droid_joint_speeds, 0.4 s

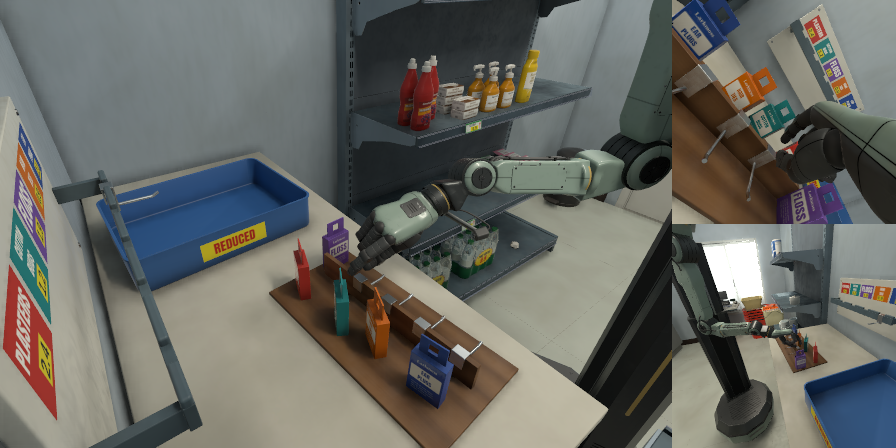R joints -40 -11 105 22 -32 -49, 438 370 82, 49 25 -84, 25 88 41, 0, tips 25 64 142, 27 103 150, 7 42 92, -13 40 81. Torso joints 784. Camera 178 892 552, 45 -70 -54, -84 -54 -1

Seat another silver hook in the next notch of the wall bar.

[0.02, 0.00, -0.16, 0.19, 0.15, -0.22, 1.00, 0.000, 0.000, 0.000, 0.000, 0.000, 0.000, 0.000, 0.000, 0.000, 0.000, 0.000, 0.000, 0.000]
